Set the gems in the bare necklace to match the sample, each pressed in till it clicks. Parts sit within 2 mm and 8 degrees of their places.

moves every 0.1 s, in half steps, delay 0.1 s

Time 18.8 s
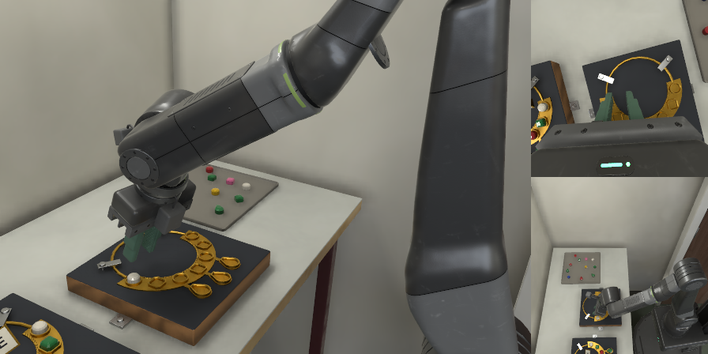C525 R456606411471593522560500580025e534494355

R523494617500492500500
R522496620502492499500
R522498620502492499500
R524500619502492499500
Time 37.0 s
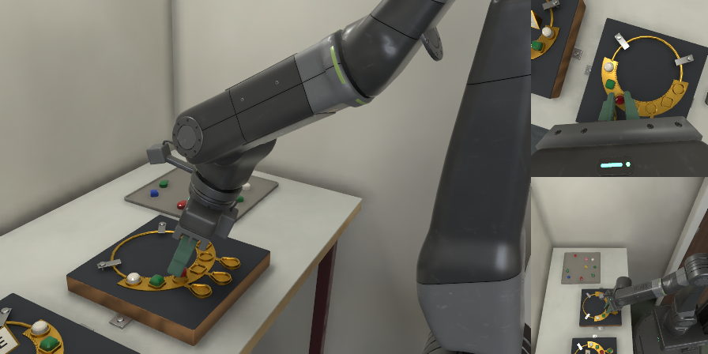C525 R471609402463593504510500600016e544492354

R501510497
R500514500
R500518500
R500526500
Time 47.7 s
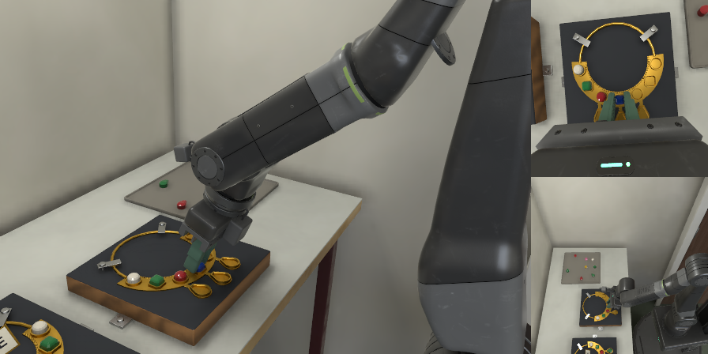C525 R477611409466592518546500589015e544492354

R503498501
R503496501
R502494499
hold
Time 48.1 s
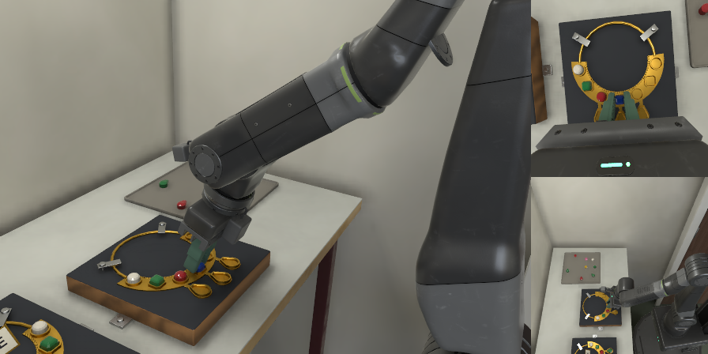C525 R477611409467593517546500589015e545492354

hold
R501496502
R501498502500500500510
R501498502500500500506
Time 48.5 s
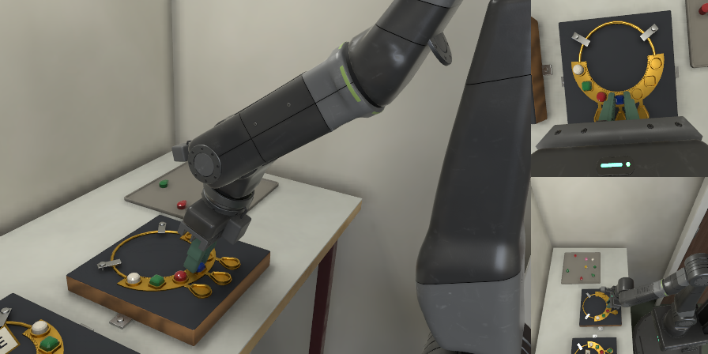C525 R477611409467593517546500589015e544492354

hold
hold
hold
hold
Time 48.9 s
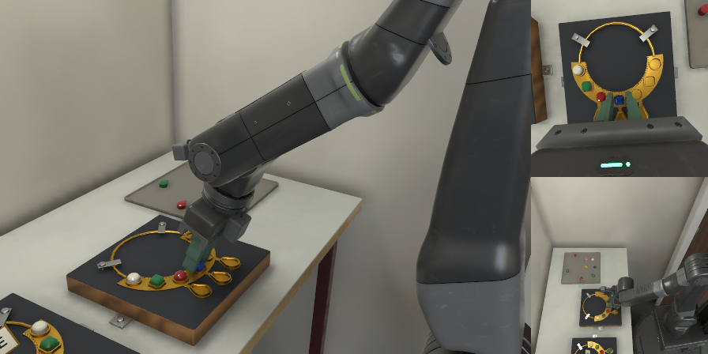C525 R477611410467593517546500589021e544492354

R501500497
R501492497
R501484502
R500478515
R499478531500502500505
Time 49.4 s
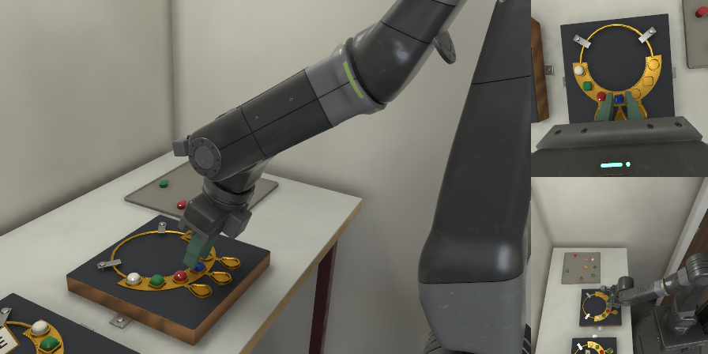C525 R477609410467593517546500589021e546492353

R497482561500506500500
R495486590500510500500
R494490611502512499500
R493494620502512499500
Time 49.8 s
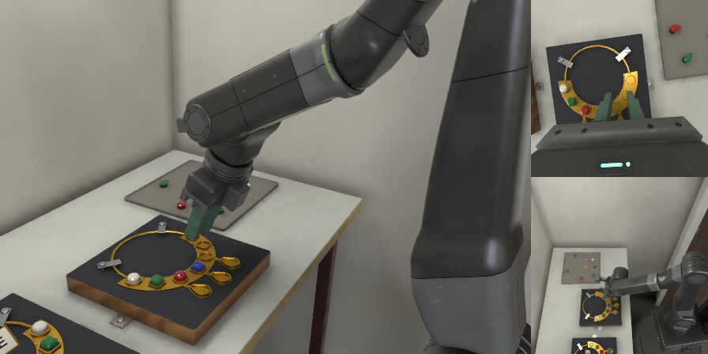C525 R476605429469593519552500585026e540494361

R494498622500512500500
R494500622501512502500
R494500622503512501500
R495498623502512499500
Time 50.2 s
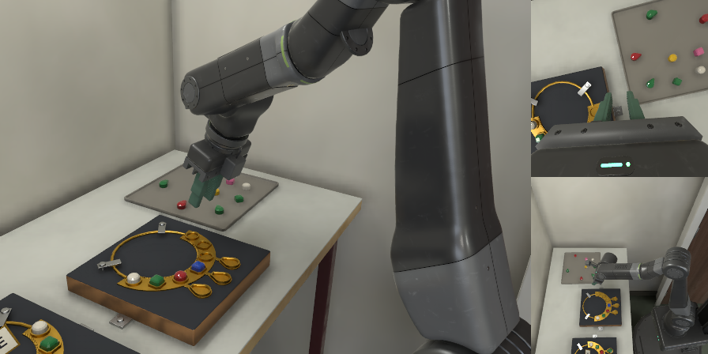C525 R474605456470593521559500581026e531499376

R493498622502512499500
R494498622503512501500
R494502622503512501500
R494506622501512502500
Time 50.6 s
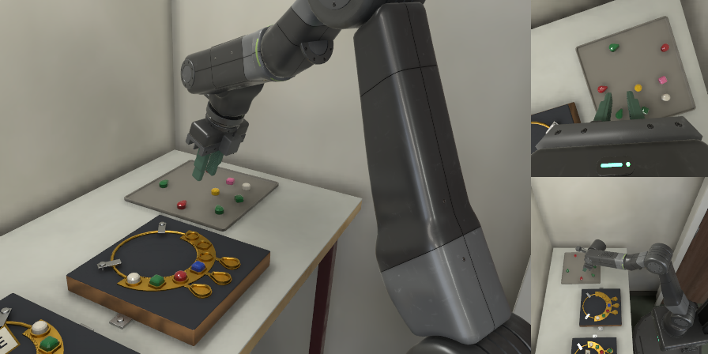C525 R472605483472593524566500575026e523508394

R493514620501512502500
R494520617503512501500
R496524601502510499500
R496524581502508499500
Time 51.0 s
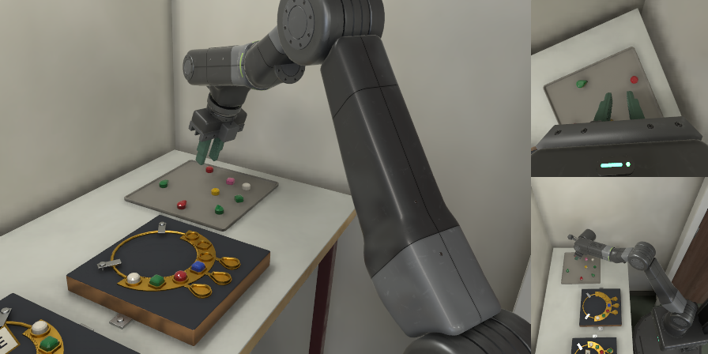C525 R471610509475593526572500569026e517523412

R497518552
R500512524501502502500
R501504506
hold
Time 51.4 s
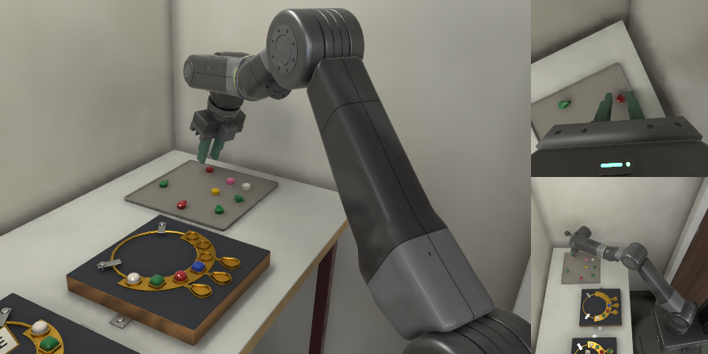C525 R470613517475593527574500567026e516530417

hold
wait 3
R503496497
hold
R501496497
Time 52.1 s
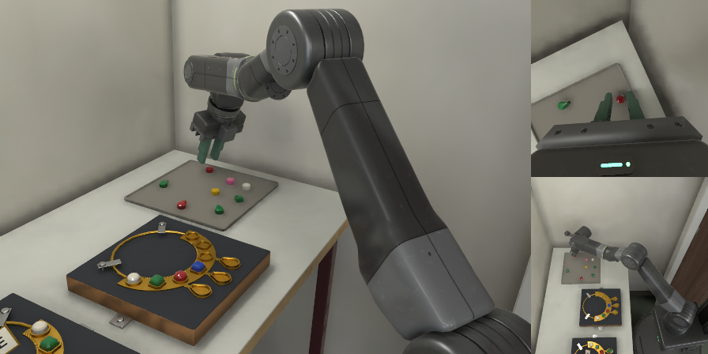C525 R471613517475593527574500567026e516529417

hold
hold
R501508497
R501516497
R501518497
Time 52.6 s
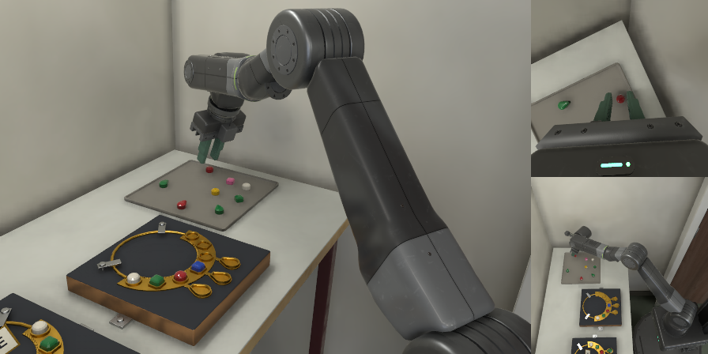C525 R470614516475593527574500567026e516530418

R501516497502502499500
R501510497
R501504497
hold
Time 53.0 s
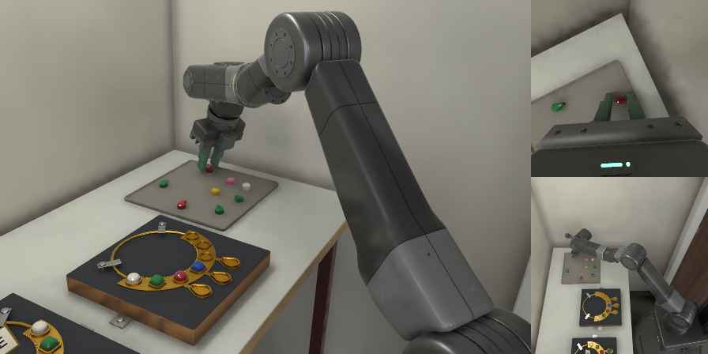C525 R470618516475593528574500567026e515531418

hold
R502496499500500500474
hold
hold
R501498497
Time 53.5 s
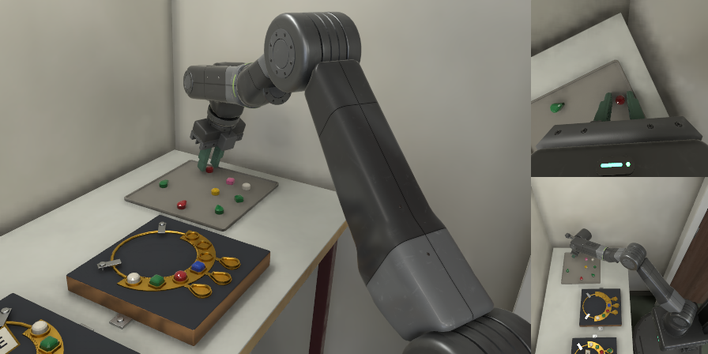C525 R471618517475593528574500567026e515531418

hold
hold
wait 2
R500480496
R502462490
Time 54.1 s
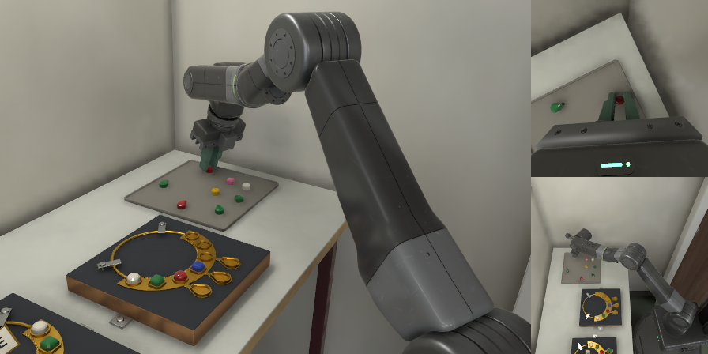C525 R471617516475593528574500567016e515530418

R504454472
R505456449
R506460422
R508468404500502500500
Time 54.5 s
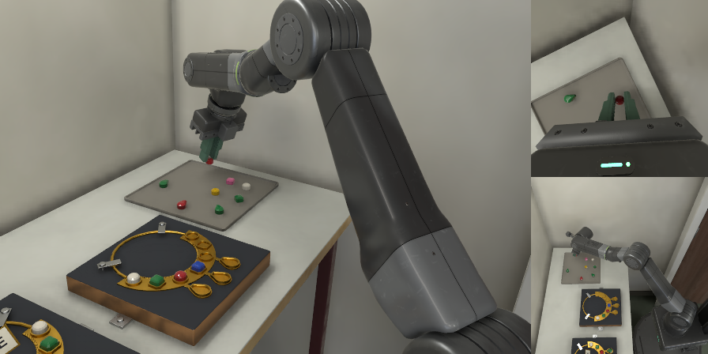C525 R471609511475593528574500567016e517524412

R509478395
R509488390
R509496390500502500500
R509498390
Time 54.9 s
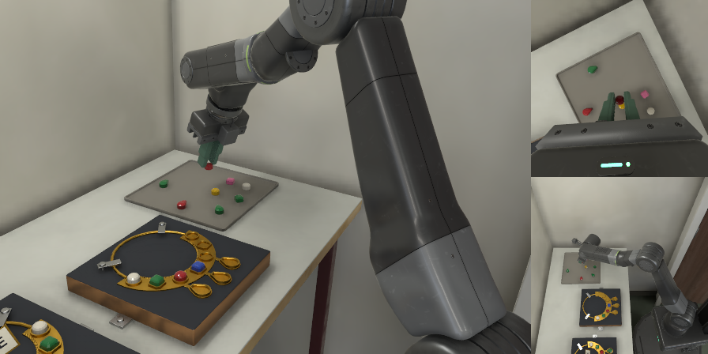C525 R473605489475593529575499566016e522510396

R509500390498502501500
R512500391
R512498391
R509498390499502498500
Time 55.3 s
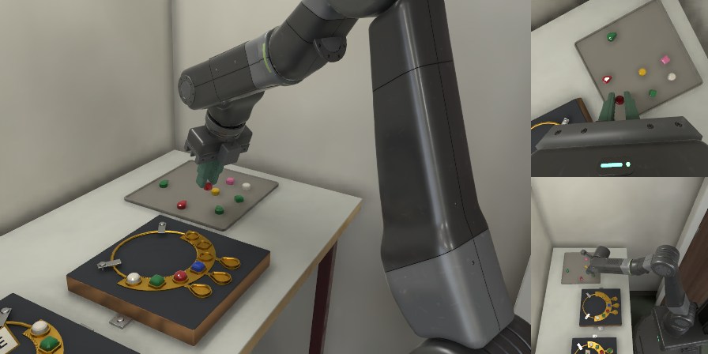C525 R475605465475592529576500565016e528501380

R509498390
R509500390500502500500
R510502392
R509506395498502501500
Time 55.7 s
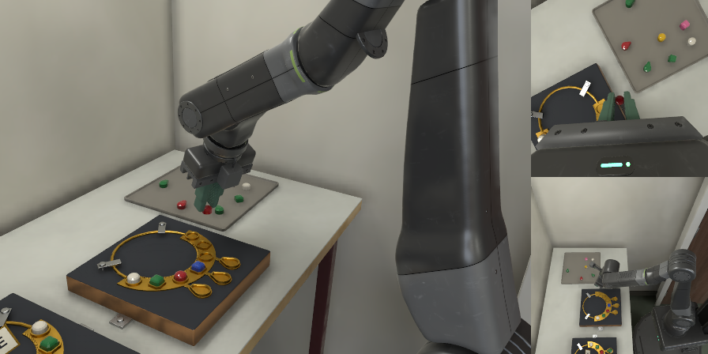C525 R477605441476593530577499564016e536495365

R508510408
R507514424
R504514452
R502510475
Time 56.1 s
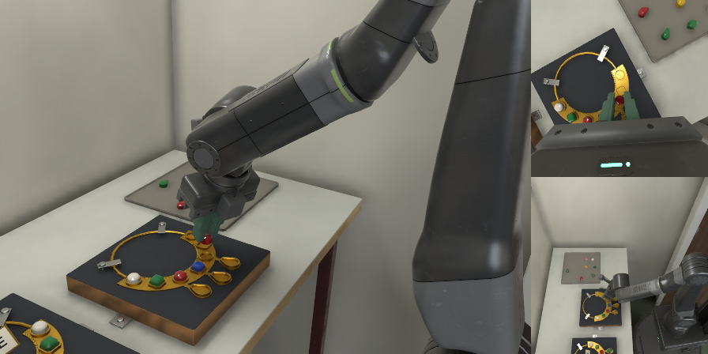C525 R479607421476593530578500563016e543493355

R500504491
hold
hold
hold
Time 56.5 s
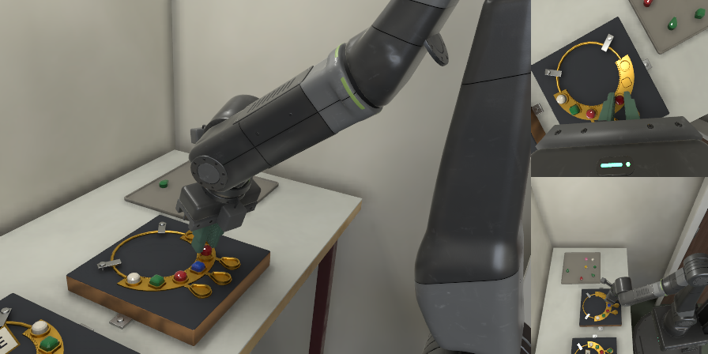C525 R479608418476593529578500563016e543492355

hold
R501502502
hold
R500500500
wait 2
R500502500
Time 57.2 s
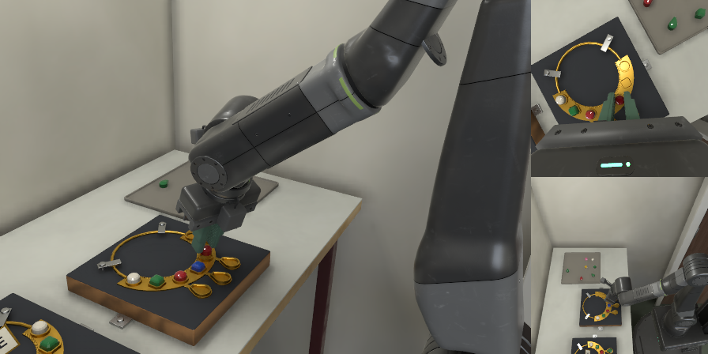C525 R479608418476593529578500563016e543492355

R500506500500502500500
R500508500
R501510497
R501514497
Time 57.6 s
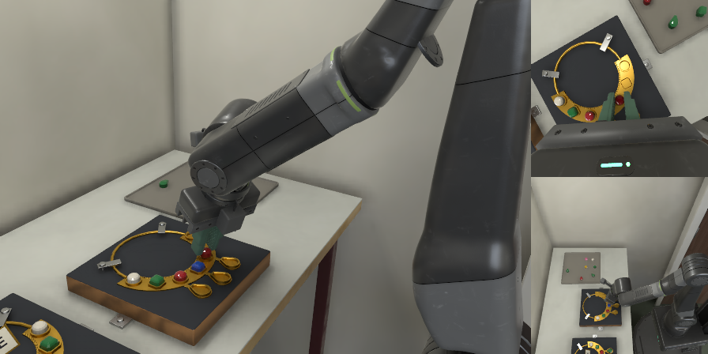C525 R479610418477593529578500562016e542493356

R500518500
R500524500
R500528500
R500530500
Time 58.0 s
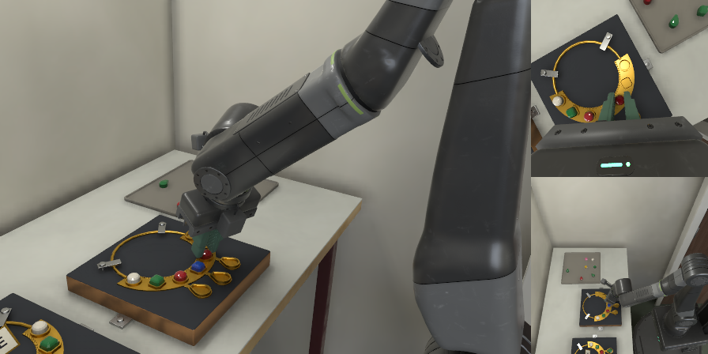C525 R479611418476592530578500562016e541493356

hold
hold
R502510499
R502498499
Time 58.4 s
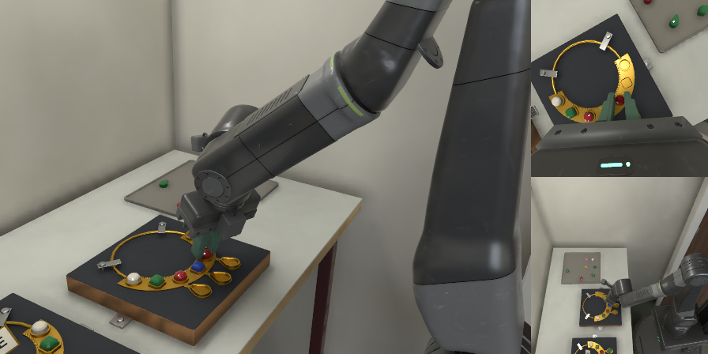C525 R479611418476592530578500562016e541493356

R502496499
hold
R500494500
hold
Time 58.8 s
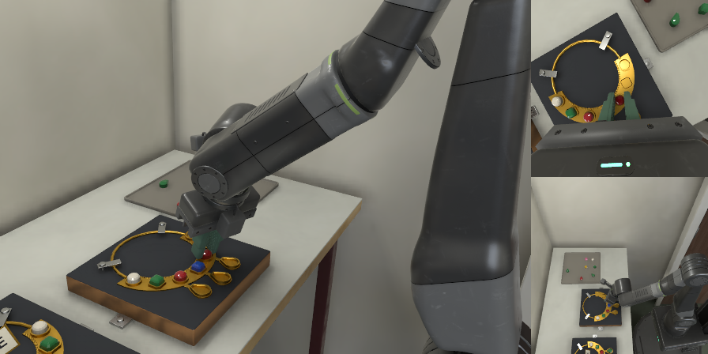C525 R479611418477593529578500562016e541493356

hold
R500496500
R500498500502500499510
R502498499502500499507
hold
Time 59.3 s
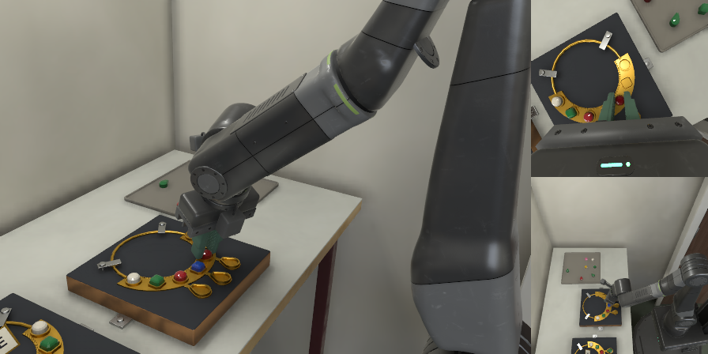C525 R479611418477593530578499562016e541493356

hold
hold
hold
hold
R500492500
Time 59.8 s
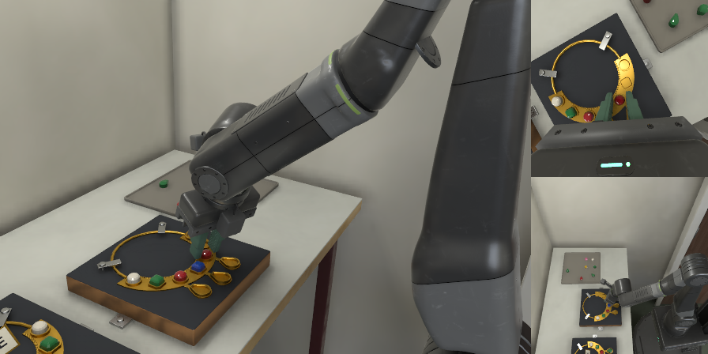C525 R479611418477593530578499562023e541493356

R500484500
R502478510
R505478524498502501503
R509480549498506501500
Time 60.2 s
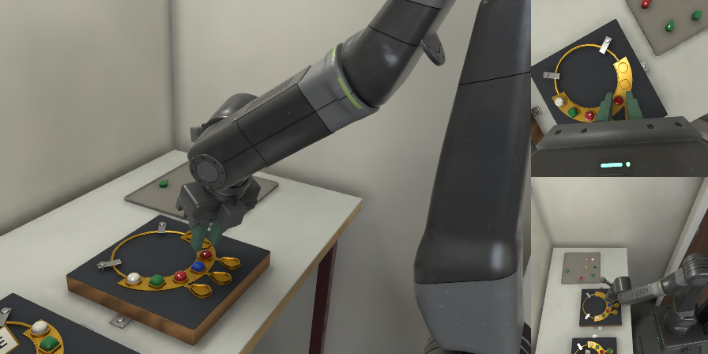C525 R479607420477593530578500562023e543492355

R513486571500510500500
R516492587500510500500
R518496595499510498503
R518496597499512498503
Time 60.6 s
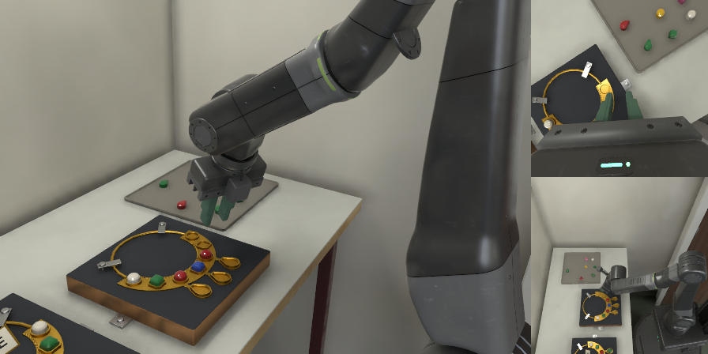C525 R483605439479593530583500556023e539494363

R518498597502512499503
R518502597502512499500
R518508595500512500500
R518516595500512500500
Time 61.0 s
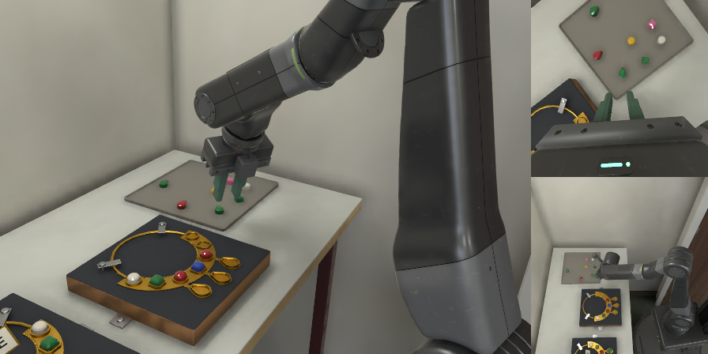C525 R486606461482593531588500548026e533498376

R517520594499510498500
R515524581500510500500
R512524565502508499500
R508520541502506499500
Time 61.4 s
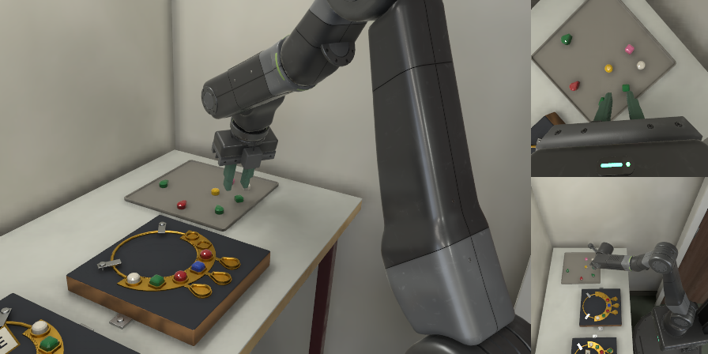C525 R489610477485594532591500542026e529503387

R505512520
R503504505
hold
hold
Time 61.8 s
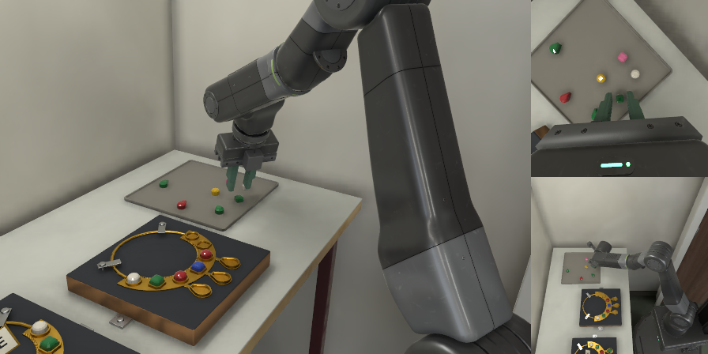C525 R490613482486594532591500541026e527506392

hold
hold
hold
R500496496
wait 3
R501508497
R501518497500502500500
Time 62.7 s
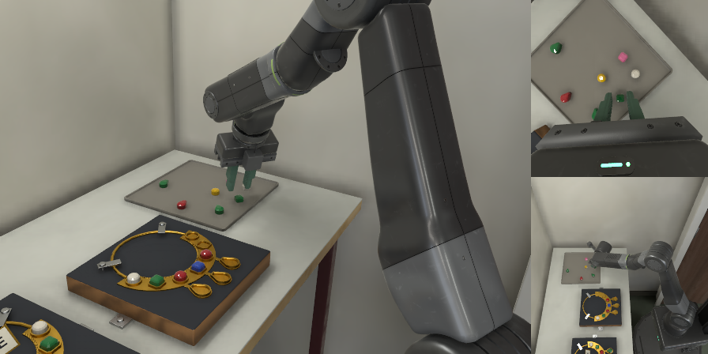C525 R490613482486594532591500541026e527506392

R501520497
R501518497
R501512497
hold
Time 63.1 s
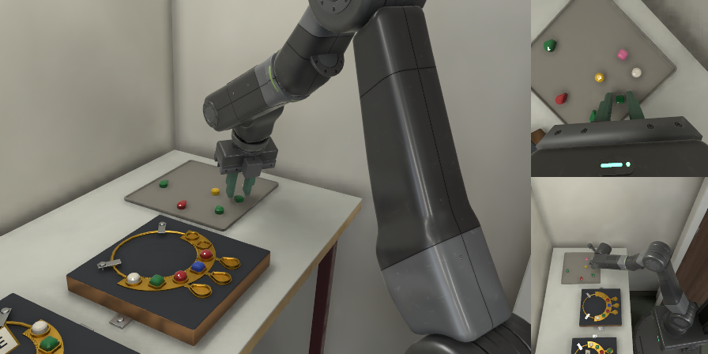C525 R490617482486594532592500540026e526507393

R501500497
R501498497500500500474
hold
hold
hold
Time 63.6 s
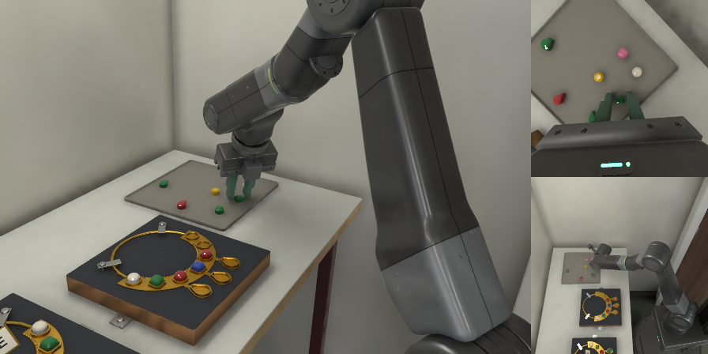C525 R490618482486594532592500540026e526508394

hold
hold
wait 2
R500482496
R500464491500498500500
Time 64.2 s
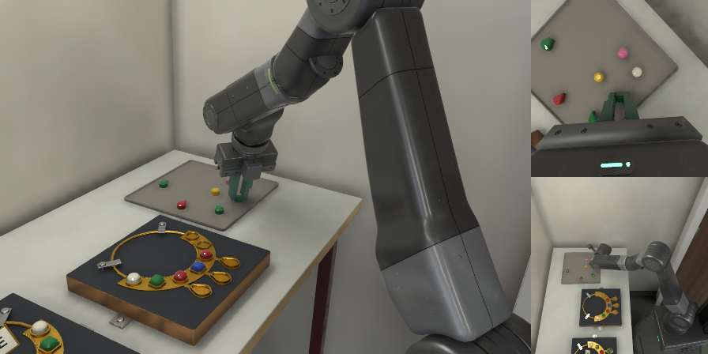C525 R490617481486594532592500540015e526507393

R495454476500492500500
R491454456500484500500
R484460432500476500500
R480468414500472500500
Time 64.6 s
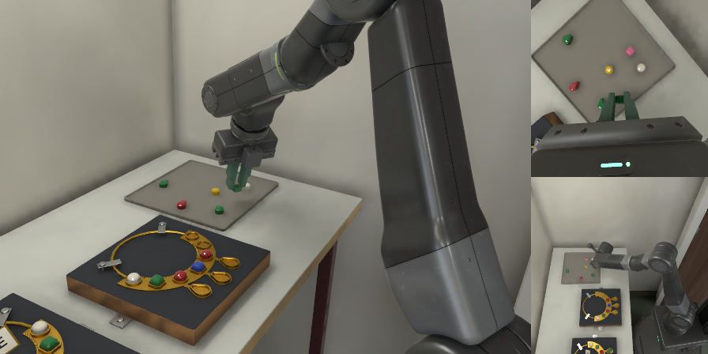C525 R488607473483594531587500550015e530502384

R479480406500468500500
R478490404500468500500
R478496404498468501500
R477498403498466501500
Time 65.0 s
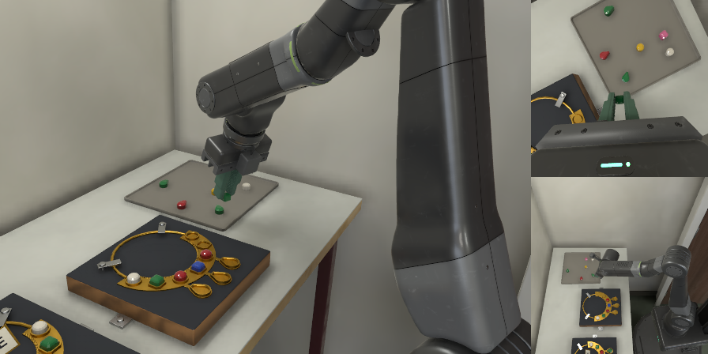C525 R483605455477594527574499567015e534498374

R479498402498466501500
R481500405500468500500
R482508418500472500500
R484514432498476501500
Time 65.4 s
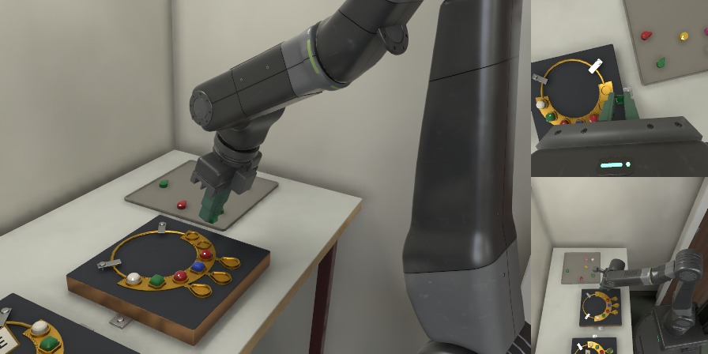C525 R478605432471593520554499584015e540494362

R491516456498484501500
R496514478500492500500
hold
hold
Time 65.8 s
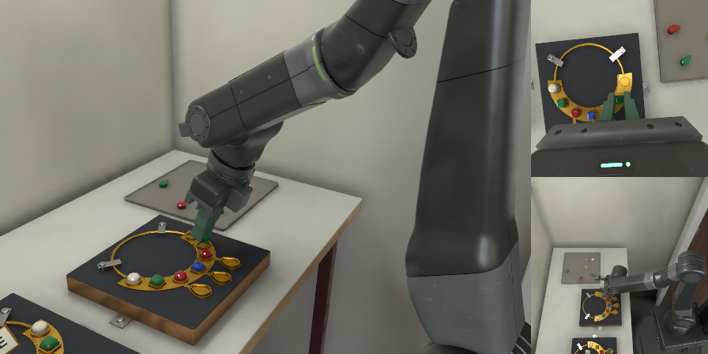C525 R477608426469594517547500588015e540494361

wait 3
R500500500
R500502500
hold
hold
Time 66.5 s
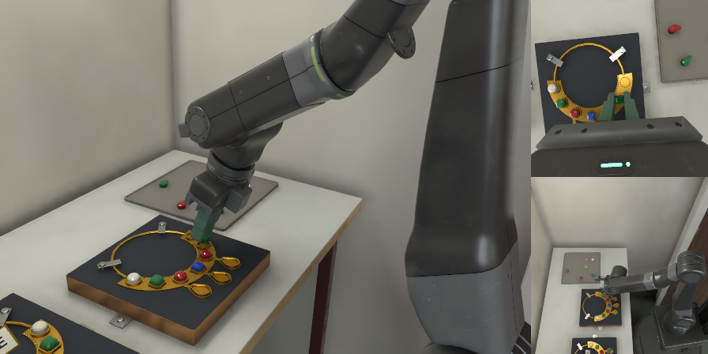C525 R477608426469594517547500588015e539494361

hold
R502502499
R501506497
R499508498
R500510500
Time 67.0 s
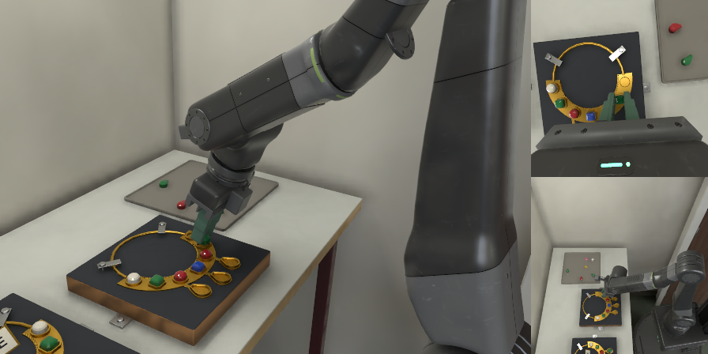C525 R477609426469594517547500588015e539494361

R500514500
R502518499
R502526499
R502530499
